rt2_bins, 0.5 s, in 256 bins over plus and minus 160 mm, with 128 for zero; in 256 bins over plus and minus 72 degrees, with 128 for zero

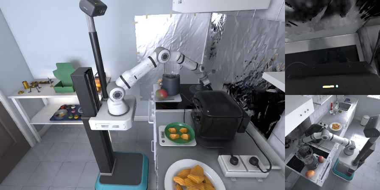R 810 276 93, 57 -2 -82, -3 -100 0, 33. Base. Camera 331 -857 736, -9 85 -52, 100 7 -5

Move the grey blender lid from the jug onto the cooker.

0 134 132 65 128 127 128 134 128 128 128
